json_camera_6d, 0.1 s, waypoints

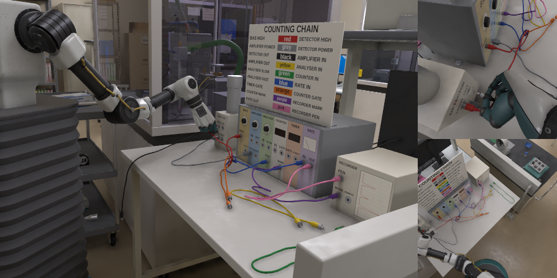R 17 -37 1509, 25 59 77, 43 64 -64, 2, tips 19 34 106, 18 58 108, 6 45 62, -11 43 56, -22 42 51. Base. Camera 1266, 3 -96 -27
{"arm": {"position": [0.017, -0.037, 1.509], "rotation": [0.865, -0.493, 0.096, 0.434, 0.638, -0.636], "gripper": 0.002, "thumb": [0.019, 0.034, 0.106], "index": [0.018, 0.058, 0.108], "middle": [0.006, 0.045, 0.062], "ring": [-0.011, 0.043, 0.056], "little": [-0.022, 0.042, 0.051]}, "base": [0.000, 0.000, 0.000]}

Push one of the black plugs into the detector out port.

{"arm": {"position": [0.017, -0.038, 1.509], "rotation": [0.865, -0.492, 0.096, 0.434, 0.638, -0.636], "gripper": 0.000, "thumb": [0.020, 0.040, 0.103], "index": [0.020, 0.052, 0.105], "middle": [0.006, 0.045, 0.063], "ring": [-0.010, 0.042, 0.056], "little": [-0.021, 0.041, 0.051]}, "base": [0.000, 0.000, 0.000]}
